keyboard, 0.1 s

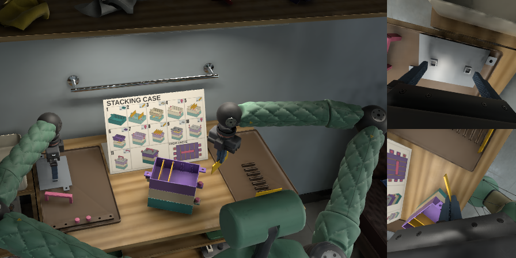R 243 1245 1346, 1 100 0, 83 -1 -56, 2. L -389 1409 1406, 0 100 0, -33 0 95, 109. Camera 1455, 7 64 77, 99 -11 0

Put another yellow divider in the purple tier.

R> a26 r8 s6 q5 x2
